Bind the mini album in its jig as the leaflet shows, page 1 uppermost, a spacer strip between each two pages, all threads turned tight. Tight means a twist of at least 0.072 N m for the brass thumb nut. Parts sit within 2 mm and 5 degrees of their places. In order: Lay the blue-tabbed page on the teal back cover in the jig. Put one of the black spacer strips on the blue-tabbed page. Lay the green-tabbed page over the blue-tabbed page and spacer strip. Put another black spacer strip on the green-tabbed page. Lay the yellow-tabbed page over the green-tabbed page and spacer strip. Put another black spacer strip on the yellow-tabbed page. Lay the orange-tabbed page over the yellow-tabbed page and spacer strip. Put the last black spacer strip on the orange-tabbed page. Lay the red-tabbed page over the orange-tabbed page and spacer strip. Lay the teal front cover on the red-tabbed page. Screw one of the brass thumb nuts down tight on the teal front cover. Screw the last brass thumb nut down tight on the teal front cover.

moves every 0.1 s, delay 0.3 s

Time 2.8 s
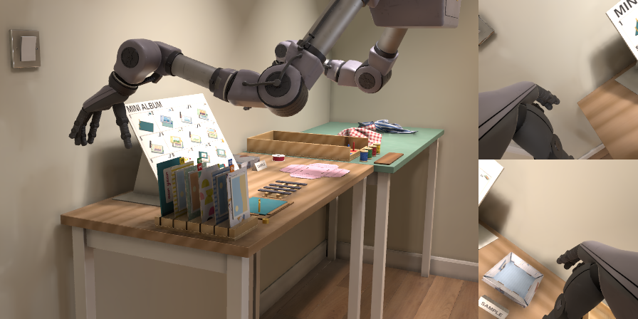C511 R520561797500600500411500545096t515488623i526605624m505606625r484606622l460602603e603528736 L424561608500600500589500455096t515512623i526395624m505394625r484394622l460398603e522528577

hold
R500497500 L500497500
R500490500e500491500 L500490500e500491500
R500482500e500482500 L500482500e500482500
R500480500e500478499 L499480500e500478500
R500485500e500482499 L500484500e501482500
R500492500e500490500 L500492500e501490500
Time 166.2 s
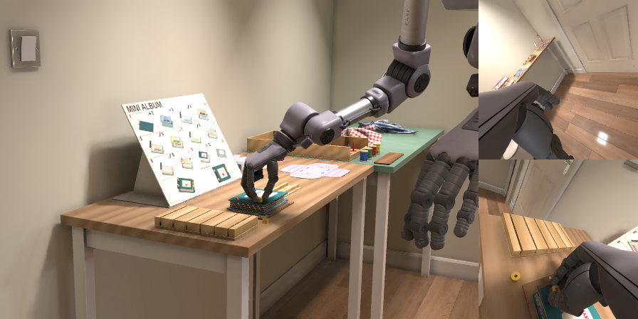C511 R513599635496600499401496488007t514533624i521556625m505556625r488543555l472540551e612526665 L559552419500600500588500548096t515512623i526395624m505394625r484394622l460398603e640520483

R499501500501561500500
R499501500501561500500
R499501501501559500500
R499501500501560499500
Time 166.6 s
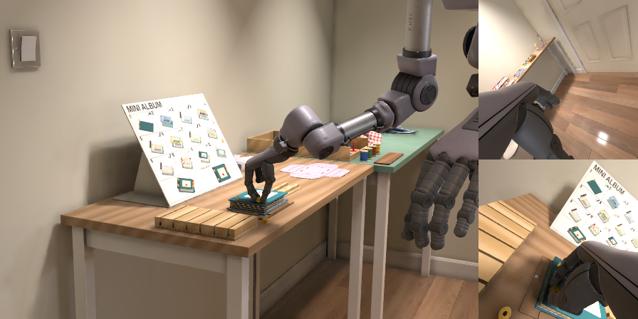C511 R512599635496600502425496566007t514533625i521555625m505556625r488543555l472540551e609534644 L559552419500600500588500548096t515512623i526395624m505394625r484394622l460398603e640520483

R500500501500561499500
R500500501500559499500t502508497i500497499m500496498
R500500501500549499500t501503499i500499499m500498499
R500500500500537499500t500499500i500501500m500500499
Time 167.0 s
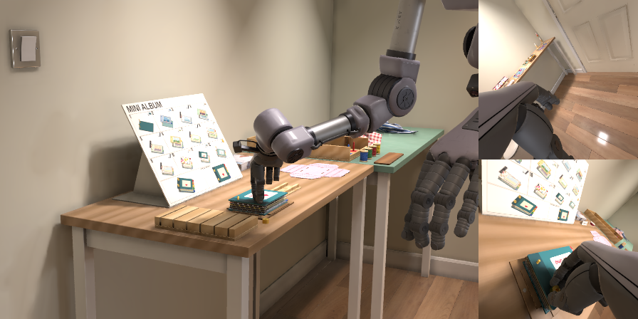C511 R512599636499600504502496600007t514533625i521555625m505556625r488543555l472540551e589534629 L559552419500600500588500548096t515512623i526395624m505394625r484394622l460398603e640520483

R500500499500515499500m500501500
R500499498500491499500t500499500i500501500
R501499498500467500500t500499500
R500499499500450500500t500497500i500502500m500502500
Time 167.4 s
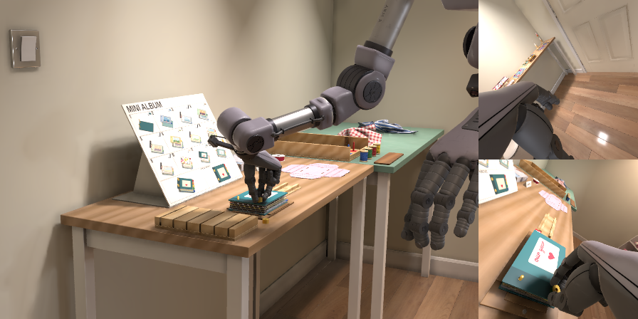C511 R513599636502600503567496574009t514533625i521556625m505557625r488543555l472540551e571529627 L559552419500600500588500548096t515512623i526395624m505394625r484394622l460398603e640520483

R501499499501442500500t501495500i501507500m500507500r500499503l500499502
R500499499501441501500t501497500i501508500m500508500r500499505l500499504
R501500499500441501500m500505500r500499506l500499504
R501500500500440501500i500502500r500499505l500499505
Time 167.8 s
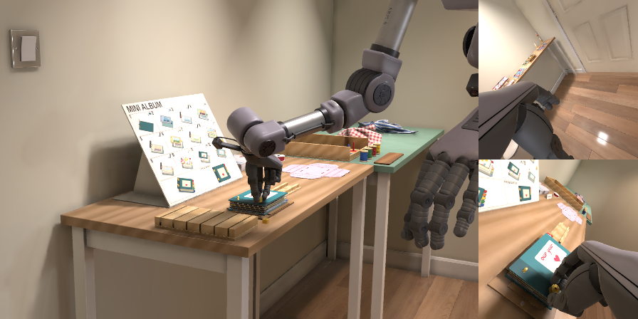C511 R513599635502600504533496594012t514531625i521559625m505558625r488543555l472540551e580532627 L559552419500600500588500548096t515512623i526395624m505394625r484394622l460398603e640520483

R501500500500440501500t500501500i500499500r500499505l500499504
R501500500499440501500r500499504l500499504
R501500501499439501500r500499503l500499502
R501499502499441501500
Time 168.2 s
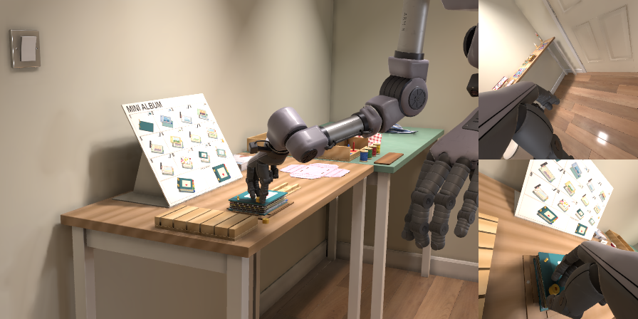C511 R513599635498600504450495586023t515528625i522566625m505565625r488541561l473539556e602535637 L559552419500600500588500548096t515512623i526395624m505394625r484394622l460398603e640520483

R501498501499446501500
R500499501499450501500
R500499501498454500500
R499499501498456500500
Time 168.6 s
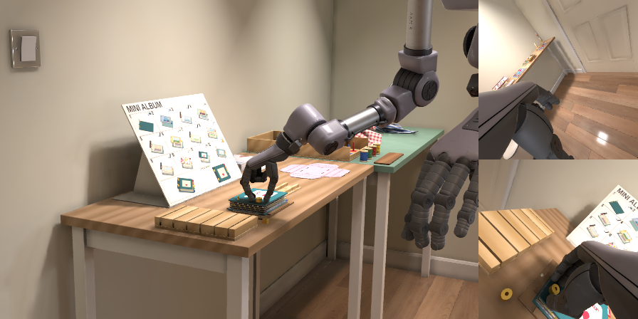C511 R513599635496600502401495516021t515529625i522565625m505565625r489540566l473538559e613529657 L559552419500600500588500548096t515512623i526395624m505394625r484394622l460398603e640520483

R499500501499457500500
R500500500499457499500
R500499500499456499500
R499498500499455499500
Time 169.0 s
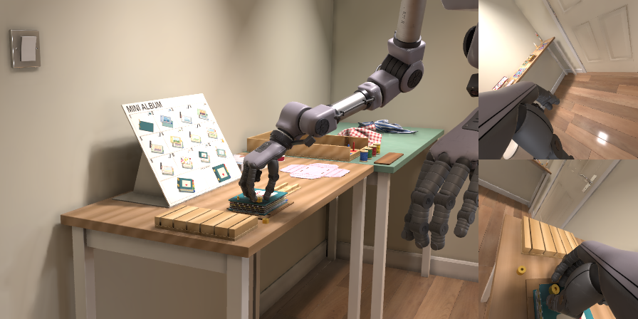C511 R513599635495600498414495449021t515529625i522565625m505565625r489540566l473538559e606521675 L559552419500600500588500548096t515512623i526395624m505394625r484394622l460398603e640520483

R499498500499449499500
R498498500499445499500
R498498500499442498500
R499498499500439498500t500501500i500499500m500499500
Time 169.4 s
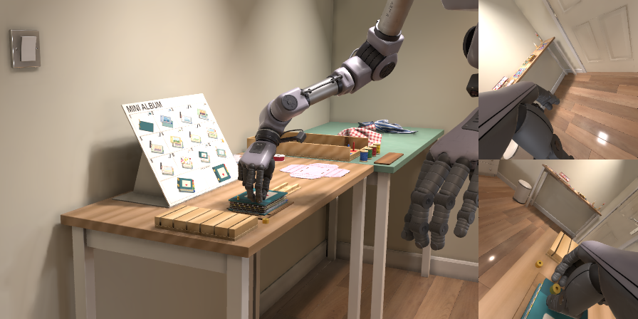C511 R514599635497600496462496407021t515529625i522565625m505565625r489540566l473538559e590515682 L559552419500600500588500548096t515512623i526395624m505394625r484394622l460398603e640520483

R499499499500440499500t501504499
R499500499500442498500t501508498i500497499m500497499r500500498l500500498
R499500498501457498500t500503500i500498500m500498500r500500501l500500501
R500500498501472498500t500503500i500496500m500496500r500500501l500500501
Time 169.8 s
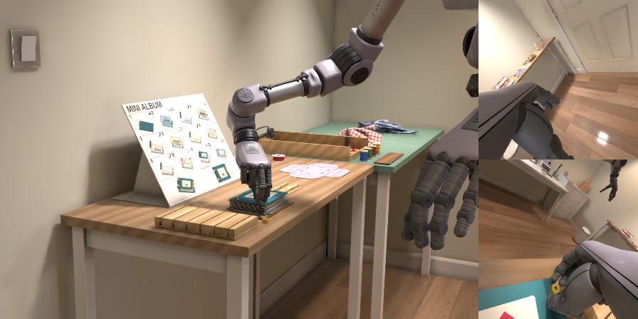C511 R513599636501600495543496410021t515529625i522565625m505565625r489540566l473538559e572519668 L559552419500600500588500548096t515512623i526395624m505394625r484394622l460398603e640520483

R501500500501486499500t499496501r500500501
Rt500497500i500496500m500496500
Ri500496500m500496500
Ri500496500m500496500
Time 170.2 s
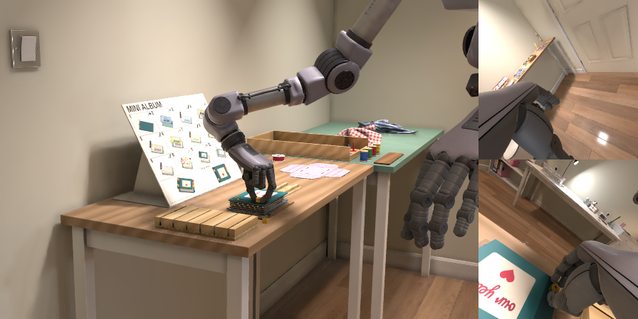C511 R513599636504600497588495454014t515533624i522562625m505562625r489540566l473538559e560521648 L559552419500600500588500548096t515512623i526395624m505394625r484394622l460398603e640520483

R500500500i500501500m500496500
R500500500500501500500t500501500i500499500m500500499
R500500500500510500500t500506499i500497499m500499499r500500499l500500499
R500500501500523500500t501510497i500495498m500497498r500500497l500500497
R501501502500539500500t501508498m500497499
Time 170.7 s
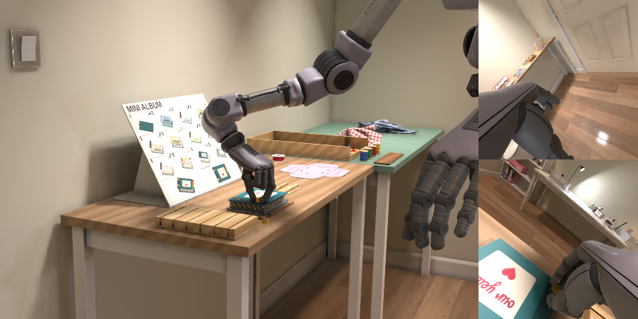C511 R513599635505600497590495457012t515530624i521558625m505557625r489540566l473538560e560522647 L559552419500600500588500548096t515512623i526395624m505394625r484394622l460398603e640520483

R501500501500552500500t501507498i500495498r500500497
R501500501500557500500m500497499r500500497l500500498
R501500500499559500500l500500498
R501500500499559500500r500500497l500500498
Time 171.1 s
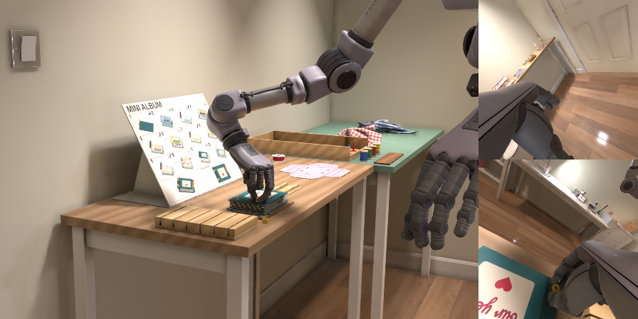C511 R513600635503600497572495431008t515534623i521558625m505556624r489540564l473538557e564521656 L559552419500600500588500548096t515512623i526395624m505394625r484394622l460398603e640520483

R502500500499559501500r500501497l500500498
R501500500499554501500
R501500499499549501500r500501497l500501498
R500500499499545501500
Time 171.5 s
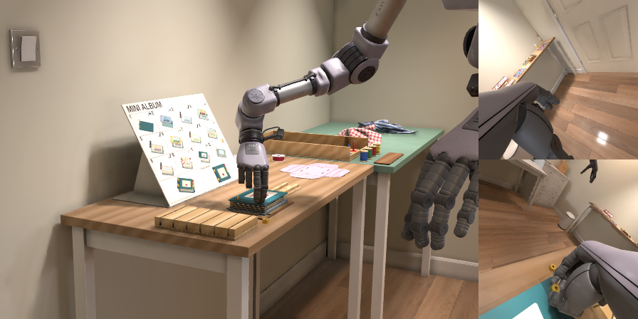C511 R513600635501600496497496400008t515534623i521558625m505556624r489540561l473538555e581516677 L559552419500600500588500548096t515512623i526395624m505394625r484394622l460398603e640520483

R501499499499543502500
R500499499500543502500r500501499l500501498
R500500498500543501500
R500500498501546501500
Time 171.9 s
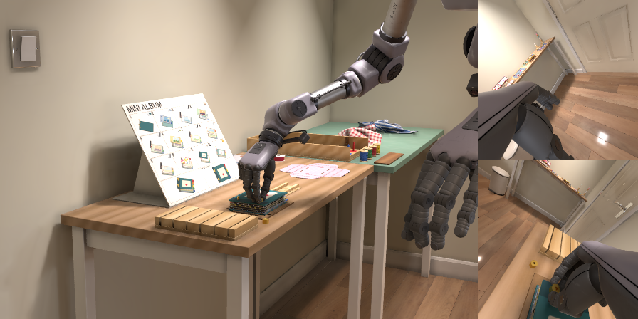C511 R513600635498600497431496428008t515534624i521558625m505556624r488541557l473538553e599518680 L559552419500600500588500548096t515512623i526395624m505394625r484394622l460398603e640520483

R500500498501547501500
R499500499501552501500
R498500499501557500500
R498500499501559500500
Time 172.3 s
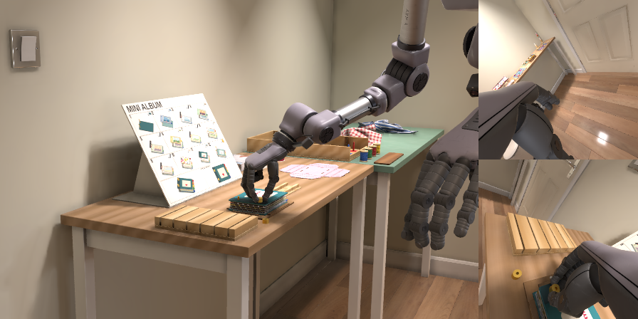C511 R513600635496600499402496483008t515534624i521558625m505556624r488542556l472539551e611526666 L559552419500600500588500548096t515512623i526395624m505394625r484394622l460398603e640520483

R499500499501560500500t503507499r500501500l500501500
R499500499501560500500
R499500499501559500500
R499500500501559499500
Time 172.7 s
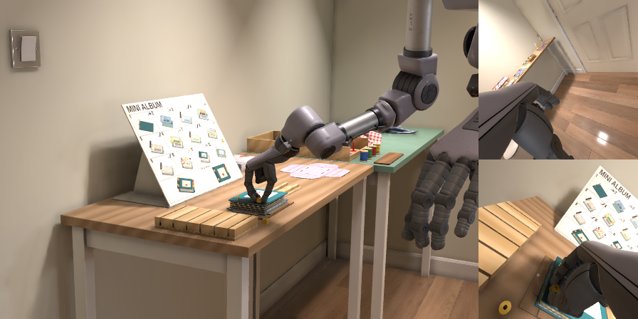C511 R513600635496600502420496559008t514534624i521557625m505556624r488542556l472539551e610533646 L559552419500600500588500548096t515512623i526395624m505394625r484394622l460398603e640520483

R499500500501559499500t501506498i500496499
R499499500501549499500t500502499i500498499m500499499
R499499500501536499500t500499500i500501500m500501500
R500499500500511499500
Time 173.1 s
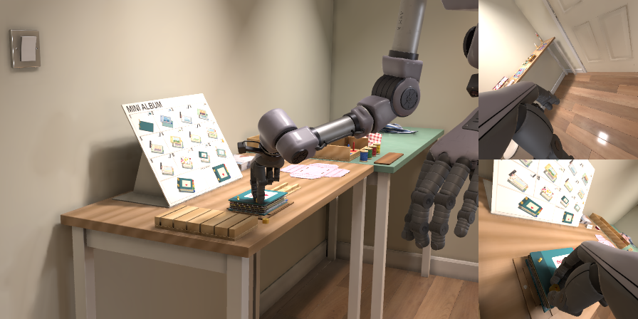C511 R513600635499600504494496600008t515534624i521557625m505556624r488543556l472540551e591535630 L559552419500600500588500548096t515512623i526395624m505394625r484394622l460398603e640520483

R500498499500488499500t501499500i500501500m500501500
R500499499500466499500i500501500
R500499499500450500500t500498500i500502500m500502500
R501499500500442501500t500497500i500504500m500504500
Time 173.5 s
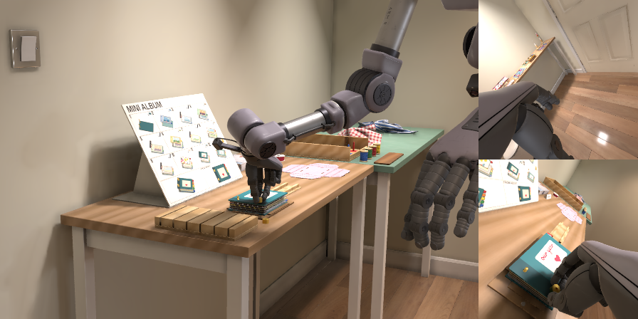C511 R513600635501600504542495591011t515532624i521558625m505557624r488543556l472540551e578532627 L559552419500600500588500548096t515512623i526395624m505394625r484394622l460398603e640520483

R501499500500440501500
R501499499500441501500m500503500r500499501l500500501
R501500500500440501500i500502500m500503500r500498505l500499504
R501500501500441501500r500499505l500499504
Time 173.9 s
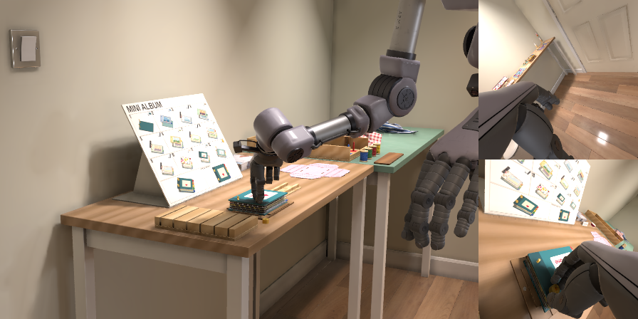C511 R513599635499600504479496598014t515531624i522561625m505560625r488543556l472540551e595535632 L559552419500600500588500548096t515512623i526395624m505394625r484394622l460398603e640520483

R501499501499441501500r500499505l500499505
R501499501499444500500r500499505l500499504
R501500501499448500500i500501500r500499504l500499504
R500500501499451500500m500501500r500499503l500499503
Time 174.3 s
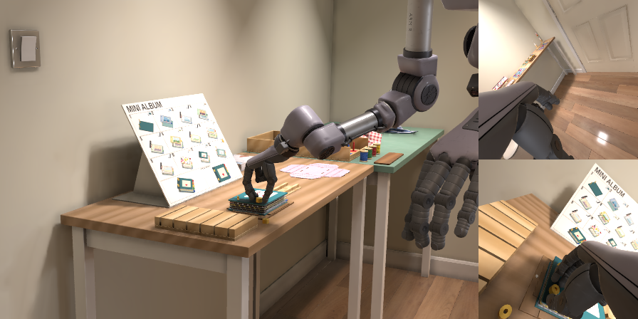C511 R513599635496600503412495546019t515529624i522564625m505563625r488541560l472539554e611532649 L559552419500600500588500548096t515512623i526395624m505394625r484394622l460398603e640520483

R500499501498455500500r500500502
R499500501498457500500
R500500501499457499500r500500501
R500500501500457499500
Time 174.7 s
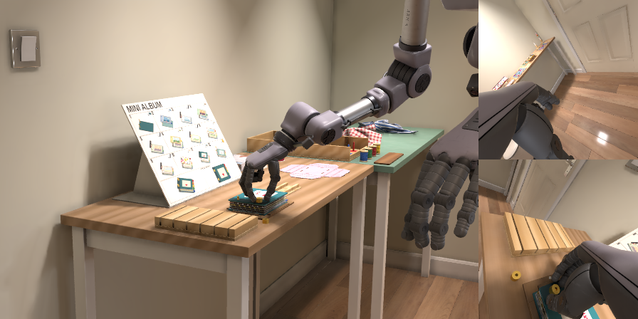C511 R513599635495600500405495470020t515529624i522565625m505564625r489540565l473538559e610524669 L559552419500600500588500548096t515512623i526395624m505394625r484394622l460398603e640520483

R500499501499455499500
R499499501499450498500
R498498500499445498500
R498498499499440498500
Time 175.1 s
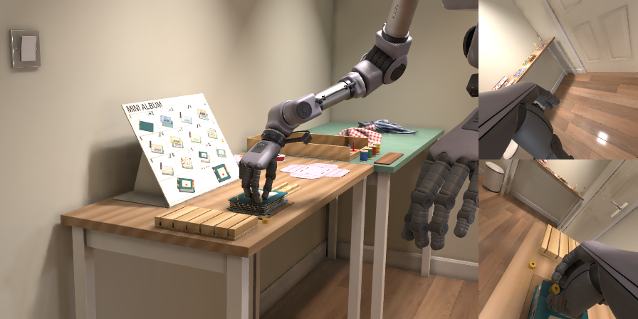C511 R513599635496600497441496420021t515529624i522565625m505565625r489540566l473538560e597516681 L559552419500600500588500548096t515512623i526395624m505394625r484394622l460398603e640520483

R499498499499440498500
R499500499500440498500t500501500
R499500499500442498500t500505499i500498500m500499500r500500498l500500499
R500500498500453498500t500502500i500499500r500499500l500499500
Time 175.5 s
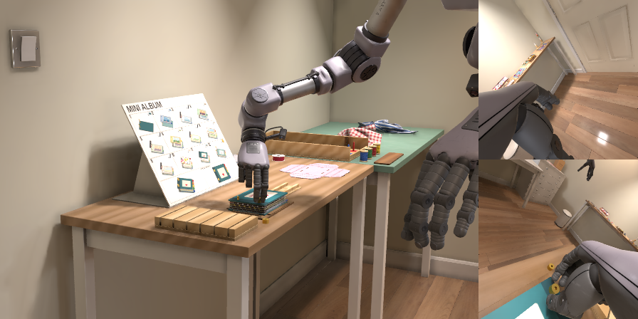C511 R513599636499600496515496401021t515529624i522565625m505565625r489540566l473538560e578517675 L559552419500600500588500548096t515512623i526395624m505394625r484394622l460398603e640520483

R500500498501465498500t500503501i500497501m500496501r500500501
R501499499501481498500t500502501i500496501r500500501
R501499499501493498500t500503500i500496500m500496500
Rt500499500i499493500m500495500
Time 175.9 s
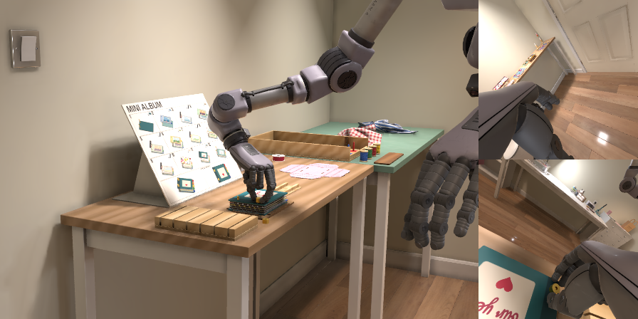C511 R513600636503600496581495442017t515532624i522564625m505564625r489540565l473538559e562521652 L559552419500600500588500548096t515512623i526395624m505394625r484394622l460398603e640520483

Ri499493500m500495500
R500500500500501500500t500499500i500499500m500495500
R500500501500510500500m500495500
R500501501500523500500t500502500i500499499m500499500
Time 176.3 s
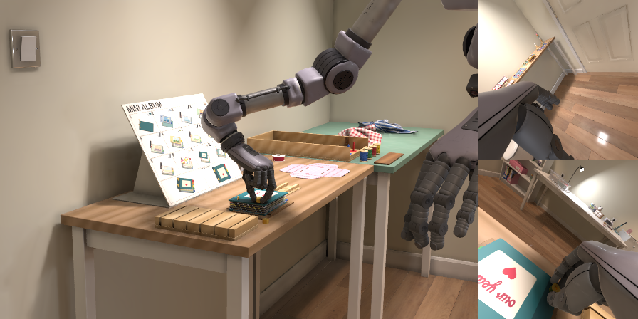C511 R513599635505600497590494457012t515533625i522560626m505560625r489540566l473537560e560521646 L559552419500600500588500548096t515512623i526395624m505394625r484394622l460398603e640520483

R500501501500538501500t500506498i499492498m500498498r500500499l500501499
R501501501500552500500t501510497i499490498m500496497r500500497l500500498
R502500501500559500500t502510497i499490497m500495497l500500497
R501500501499560500500r500500497
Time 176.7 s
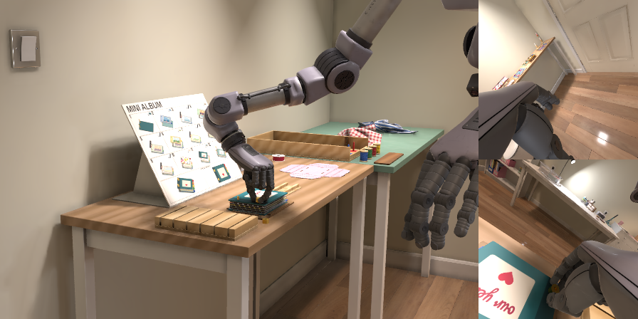C511 R513599635504600497582495444011t515531625i521559626m505556626r489540566l473537560e561521651 L559552419500600500588500548096t515512623i526395624m505394625r484394622l460398603e640520483

R501500500499559500500r500500497l500500497
R501500500499559500500
R501500500499554501500m500497499r500500497l500500498
R501500500499548501500r500500497l500500498
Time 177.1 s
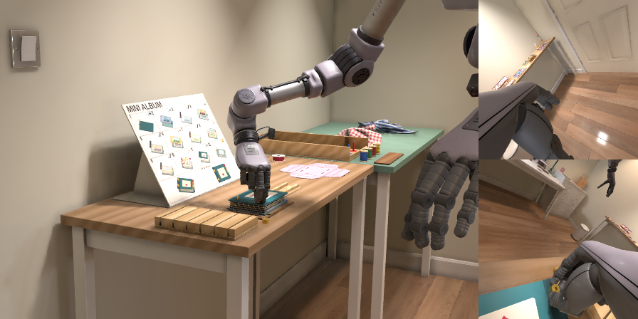C511 R513600635501600496518496402007t514533624i521556626m505555625r489540563l473537557e576518673 L559552419500600500588500548096t515512623i526395624m505394625r484394622l460398603e640520483

R501500500499545501500
R501500499499543502500r500501497l500501498
R500500499500543502500
R500500499500544501500
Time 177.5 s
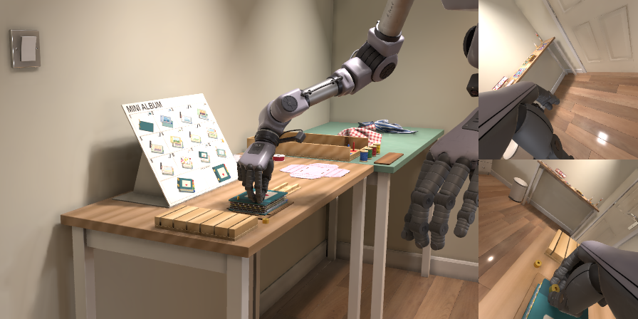C511 R513600635498600497443496418008t514533624i521557626m505555625r489540560l473537554e595516681 L559552419500600500588500548096t515512623i526395624m505394625r484394622l460398603e640520483

R500500499500545501500t503510497r500501499l500501499
R500500499501547501500
R499500498501552500500
R499500498500558500500r500501499l500501499
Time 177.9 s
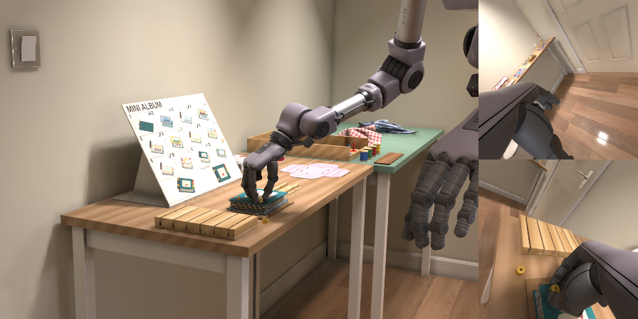C511 R513600635496600498405495468008t514533624i521556626m505555625r488541557l473538553e609524670 L559552419500600500588500548096t515512623i526395624m505394625r484394622l460398603e640520483

R498500499501560500500
R499500499501560500500
R499500499501560500500
R499500499501560500500
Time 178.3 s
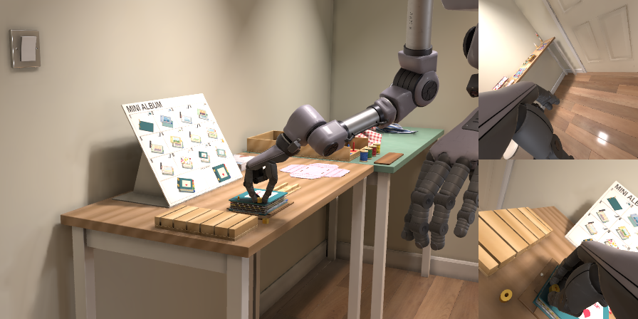C511 R513600635496600501409496540007t515533624i521557626m505555625r488542556l472539552e612531652 L559552419500600500588500548096t515512623i526395624m505394625r484394622l460398603e640520483

R499500499501560499500
R499500500501559499500t503508498i499493498
R499499500501550499500t501503499i500497499m500499499
R499499500501536499500t500499500i500501500m500501500
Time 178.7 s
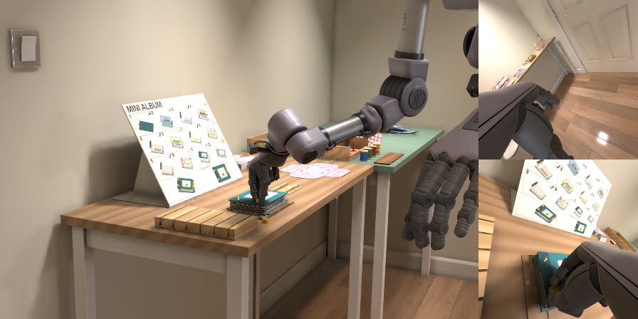C511 R513600635498600504472496596007t515533624i521556626m505555625r488543555l472540551e597535633 L559552419500600500588500548096t515512623i526395624m505394625r484394622l460398603e640520483

R499499500500511499500
R499498499500488499500t500499500i500501500m500501500
R500499499500466500500t500499500i500501500
R500499499500450500500t500498500i500502500m500502500
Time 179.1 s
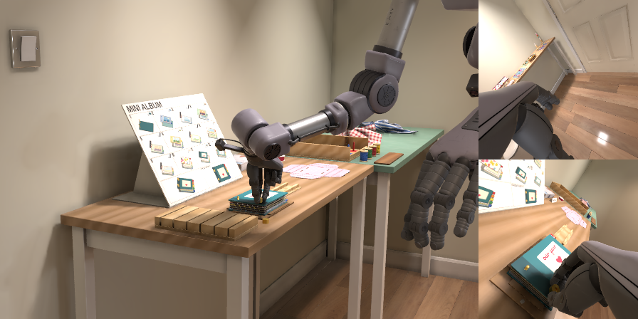C511 R513600635501600505541495591009t515532624i521557626m505556625r488543555l472540551e579532626 L559552419500600500588500548096t515512623i526395624m505394625r484394622l460398603e640520483

R501499500500442500500t500495500i501506499m500507499r500499502l500499502
R500499499500440501500i501507499m500509499r500499505l500499504
R500499499500441501500t500498500i501505499r500499506l501498505
R501500500500441501500t500501500i500502500m500503500r500499505l500499505
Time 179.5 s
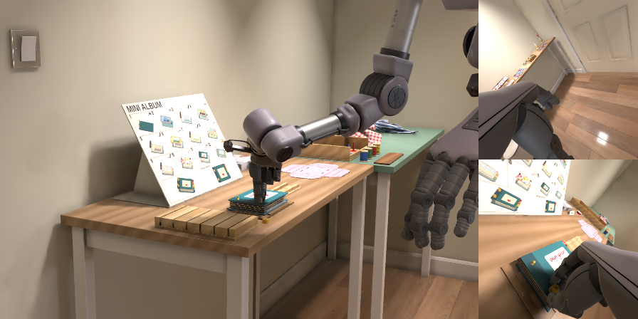C511 R513599635500600505501495600012t515531624i521559626m505558625r488543555l472540551e589534629 L559552419500600500588500548096t515512623i526395624m505394625r484394622l460398603e640520483

R502500501499441501500m500500501r500499505l500499504
R502499501499441500500r500499504l500500503
R501499501499444500500r500499503
R500500501499447501500m500499500l500500501
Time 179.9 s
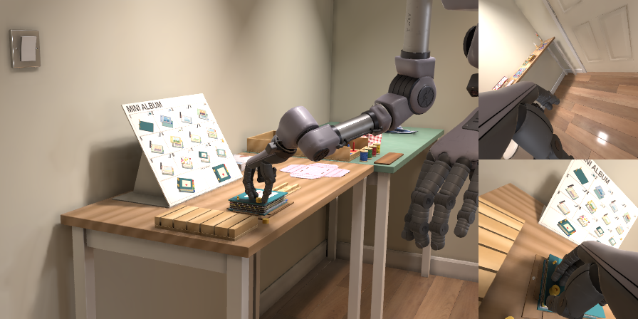C511 R513599635497600504424495564023t515528624i522565625m505566624r488541561l473538556e609534644 L559552419500600500588500548096t515512623i526395624m505394625r484394622l460398603e640520483

R500500502499451501500r500500501
R500500502499456500500
R500500501499458499500
R500500501499457499500
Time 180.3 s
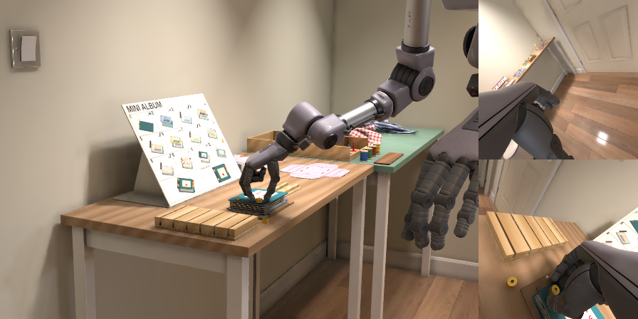C511 R513599635495600500401495487022t515529624i522565625m505565625r489540565l473538559e612526665 L559552419500600500588500548096t515512623i526395624m505394625r484394622l460398603e640520483

R500499501499456499500
R500499501499456498500
R499499500499450498500
R498499500499444498500
